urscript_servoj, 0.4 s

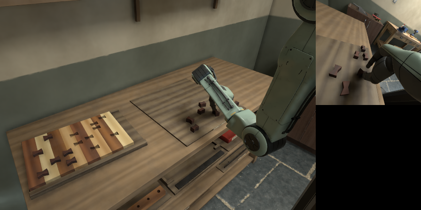R joints 22 -1 110 -43 -106 92, 381 -277 64, 8 -12 -99, -58 -81 5, 8, tips 19 36 149, 21 76 150, 8 52 89, -13 48 79. Torso joints 701. Base. Camera 38 557 649, 56 -61 -56, -74 -67 0
servoj([0.3861, -0.0209, 1.9188, -0.7477, -1.8570, 1.6101])
rq_move(237)
set_thumb([0.019, 0.036, 0.149])
set_index([0.021, 0.076, 0.150])
set_middle([0.008, 0.052, 0.089])
set_ring([-0.013, 0.048, 0.079])
set_torso([0.701])
set_base([0.000, 0.000, 0.0000])

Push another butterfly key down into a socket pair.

servoj([0.3858, -0.0072, 1.8615, -0.7361, -1.8371, 1.6665])
rq_move(236)
set_base([0.000, 0.000, -0.0004])
